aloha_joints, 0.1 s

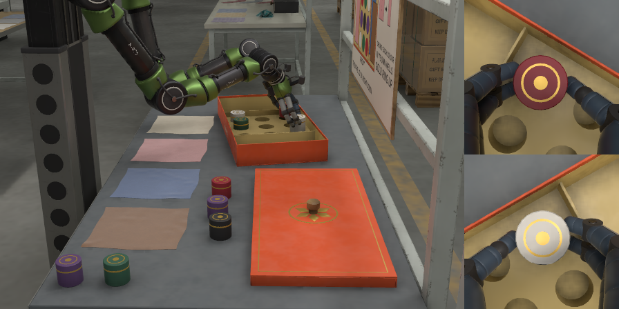R joints -38 26 80 12 -61 127, 617 162 879, 43 -8 -90, -18 -98 0, 44, tips 0 -31 145, 12 30 147, -12 31 147. L joints 14 2 113 26 -75 107, 574 327 878, 36 30 -88, 64 -77 0, 44, tips 0 31 145, 12 -30 147, -12 -31 147. Torso joints 600. Base. Camera 656 -1844 1480, -12 93 -34, 99 12 -2
[0.250, 0.032, 1.968, 0.461, -1.301, 1.868, 0.35, 0.000, 0.031, 0.145, 0.012, -0.030, 0.147, -0.012, -0.031, 0.147, -0.659, 0.453, 1.400, 0.208, -1.062, 2.216, 0.35, 0.000, -0.031, 0.145, 0.012, 0.030, 0.147, -0.012, 0.031, 0.147, 0.600, 0.000, 0.000, 0.000]

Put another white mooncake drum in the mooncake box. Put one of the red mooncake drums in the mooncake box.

[0.250, 0.029, 1.959, 0.463, -1.291, 1.862, 0.23, 0.000, 0.015, 0.141, 0.012, -0.017, 0.144, -0.012, -0.018, 0.144, -0.658, 0.449, 1.394, 0.209, -1.053, 2.213, 0.23, 0.000, -0.017, 0.142, 0.012, 0.017, 0.144, -0.012, 0.018, 0.144, 0.600, 0.000, 0.000, 0.000]
